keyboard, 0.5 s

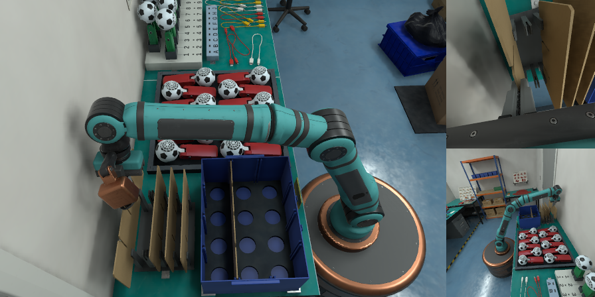R -257 778 383, 1 95 -31, 100 0 3, 2. Base. Camera 1014, 0 83 55, 100 0 0

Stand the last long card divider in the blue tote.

> d3 r49 w2 k1 j1 x2
